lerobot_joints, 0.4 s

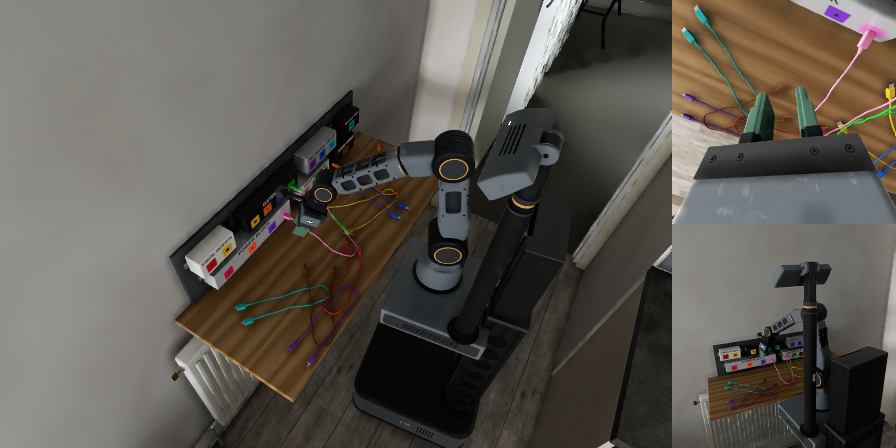R joints -15 2 119 5 34 -10, 474 123 1091, 39 16 -91, 38 -93 0, 30. Torso joints 528. Base. Camera 35 859 2099, 26 -59 -76, -92 -40 0
{"j1.pos": -15.4, "j2.pos": 1.7, "j3.pos": 119.3, "j4.pos": 4.7, "j5.pos": 34.2, "j6.pos": -10.0, "grip.pos": 31, "t1.pos": 528.1, "forward.pos": 0.0, "left.pos": 0.0, "turn_left.pos": 0.0}

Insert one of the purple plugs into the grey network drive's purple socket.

{"j1.pos": -26.9, "j2.pos": 4.6, "j3.pos": 121.1, "j4.pos": 11.1, "j5.pos": 30.1, "j6.pos": -21.5, "grip.pos": 31, "t1.pos": 528.1, "forward.pos": -0.1, "left.pos": 0.0, "turn_left.pos": 0.0}
